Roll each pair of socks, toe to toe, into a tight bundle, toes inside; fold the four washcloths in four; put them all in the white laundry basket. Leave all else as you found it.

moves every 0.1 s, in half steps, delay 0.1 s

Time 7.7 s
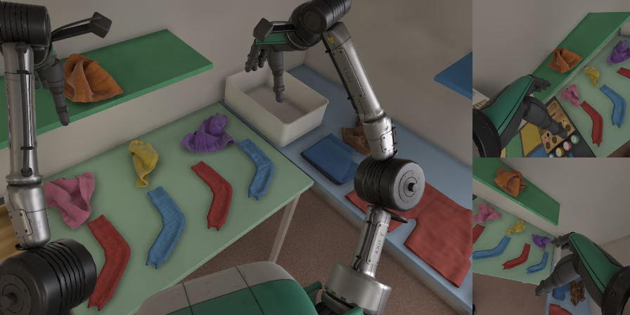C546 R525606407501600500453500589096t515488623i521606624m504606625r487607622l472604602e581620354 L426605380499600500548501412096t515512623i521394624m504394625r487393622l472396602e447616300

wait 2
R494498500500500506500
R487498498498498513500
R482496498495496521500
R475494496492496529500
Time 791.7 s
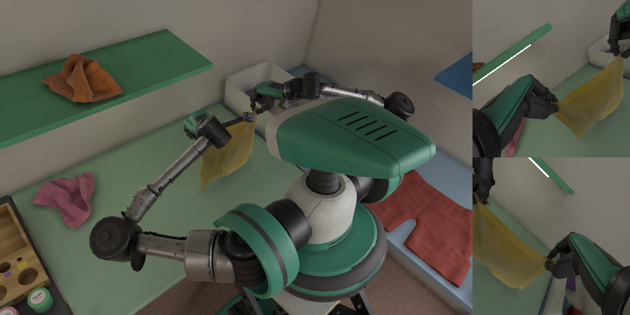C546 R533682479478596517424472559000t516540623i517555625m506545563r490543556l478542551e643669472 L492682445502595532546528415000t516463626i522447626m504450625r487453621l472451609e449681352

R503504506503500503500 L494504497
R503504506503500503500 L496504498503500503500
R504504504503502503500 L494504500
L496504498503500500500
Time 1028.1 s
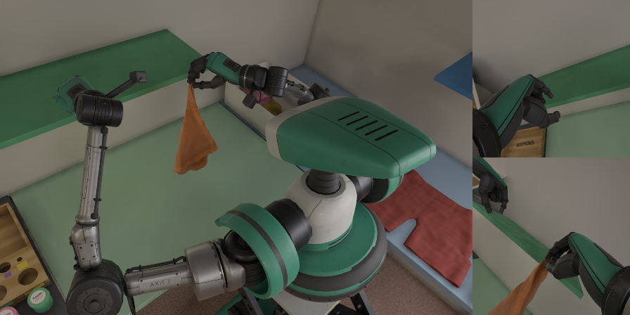C546 R484637448433569526436428528001t516540623i521556625m504555625r488551622l472553609e580671479 L427634412489587548572540444019t515477624i515429625m507456574r490459566l478461559e449665317

hold
hold
hold
hold
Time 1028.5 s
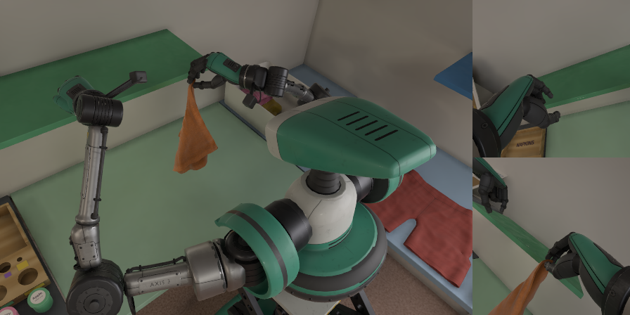C546 R484637448433569526436428528001t516540623i521556625m504555625r488551622l472553609e580671479 L427634412489587548572540444019t515477624i515429625m507456574r490459566l478461559e449665317

hold
hold
hold
hold
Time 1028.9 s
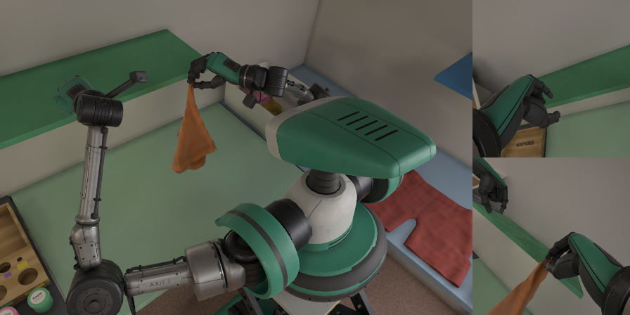C546 R484637448433569526436428528001t516540623i521556625m504555625r488551622l472553609e580671479 L427634412489587548572540444019t515477624i515429625m507456574r490459566l478461559e449665317

hold
hold
hold
hold
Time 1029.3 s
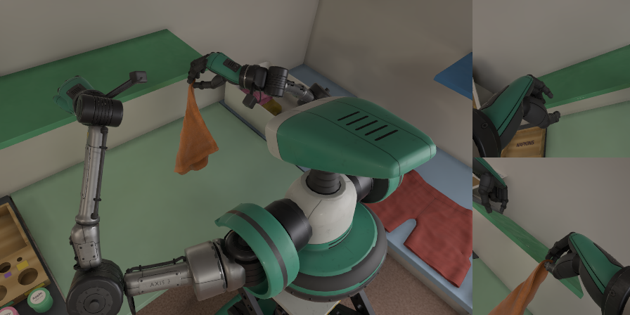C546 R484637448433569526436428528001t516540623i521556625m504555625r488551622l472553609e580671479 L427634412489587548572540444019t515477624i515429625m507456574r490459566l478461559e449665317

hold
hold
hold
hold
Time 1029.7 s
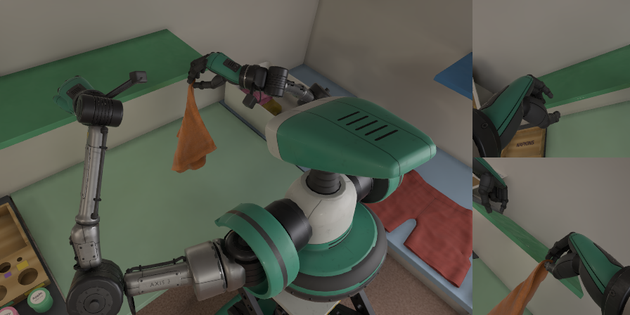C546 R484637448433569526436428528001t516540623i521556625m504555625r488551622l472553609e580671479 L427634412489587548572540444019t515477624i515429625m507456574r490459566l478461559e449665317

hold
hold
hold
hold
